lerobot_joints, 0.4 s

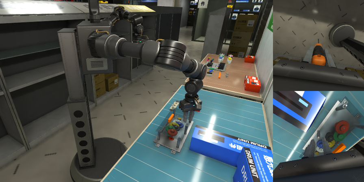R joints 96 50 -122 90 -62 4 -148, 521 -434 110, 1 0 -100, -99 -13 -1, 24. L joints 129 57 -125 130 -76 14 114, 400 380 290, 0 0 -100, -69 -72 0, 33. Torso joints 807. Base. Camera 86 -1112 661, 18 87 -45, 98 -19 2
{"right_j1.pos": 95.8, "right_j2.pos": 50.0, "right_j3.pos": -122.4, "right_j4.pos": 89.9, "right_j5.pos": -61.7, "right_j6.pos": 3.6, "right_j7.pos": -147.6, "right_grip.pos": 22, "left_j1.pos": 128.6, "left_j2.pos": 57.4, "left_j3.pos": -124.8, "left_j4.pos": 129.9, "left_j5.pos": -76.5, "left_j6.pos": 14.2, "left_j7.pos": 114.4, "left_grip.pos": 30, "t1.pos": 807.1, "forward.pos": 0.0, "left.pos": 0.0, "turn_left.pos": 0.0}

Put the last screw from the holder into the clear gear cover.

{"right_j1.pos": 97.2, "right_j2.pos": 42.3, "right_j3.pos": -119.5, "right_j4.pos": 94.4, "right_j5.pos": -64.8, "right_j6.pos": 3.2, "right_j7.pos": -122.5, "right_grip.pos": 22, "left_j1.pos": 128.9, "left_j2.pos": 57.4, "left_j3.pos": -124.7, "left_j4.pos": 129.8, "left_j5.pos": -76.7, "left_j6.pos": 14.7, "left_j7.pos": 114.4, "left_grip.pos": 1, "t1.pos": 804.4, "forward.pos": 0.0, "left.pos": 0.0, "turn_left.pos": 0.0}
